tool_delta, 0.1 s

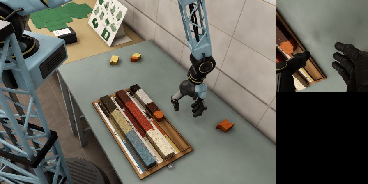R 262 799 742, -4 100 0, 100 4 -4, 62, tips 0 -43 176, 30 41 178, 0 42 178, -30 41 178. Base. Camera 889, 3 69 73, 100 -4 0

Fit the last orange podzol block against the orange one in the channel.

R491559498498501529501t500500500i500501500m500500500r500500500 B500500500
